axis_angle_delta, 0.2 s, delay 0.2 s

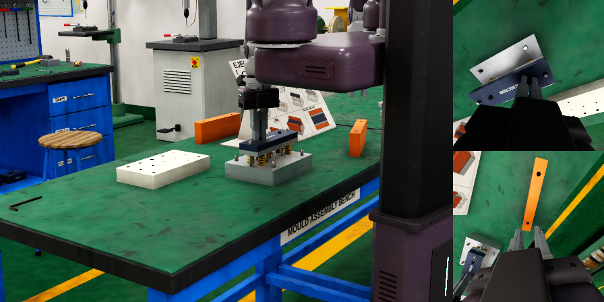R 329 -453 179, 1 0 -100, -63 -78 -1, 26. L 364 -71 113, 0 0 -100, 46 89 0, 9. Base. Camera -757 1122 487, 70 -67 -25, -70 -72 -2

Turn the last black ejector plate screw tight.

right position: 0.0 0.0 0.0
left position: 0.0 0.1 0.0; rotation: 0.12 0.10 0.99 0.5; gripper: 2.4
